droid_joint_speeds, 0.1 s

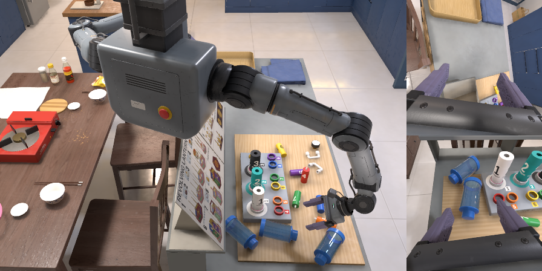R joints 29 76 -100 64 -47 63 132, 112 -510 163, -18 78 -59, 91 36 20, 84. L joints 70 58 -69 102 -55 -14 -46, 614 247 459, 55 -33 -76, 5 -90 43, 94. Torso joints 666. Base. Camera -820 -551 1304, 68 34 -65, 43 -90 -2

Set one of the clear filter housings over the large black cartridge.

[-0.58, -0.33, 0.38, -0.38, 0.21, 0.16, 0.80, 0.11, 0.00, 0.00, 0.00, 0.00, 0.00, 0.00, 0.00, 0.00, 0.000, 0.000, 0.000, 0.00]
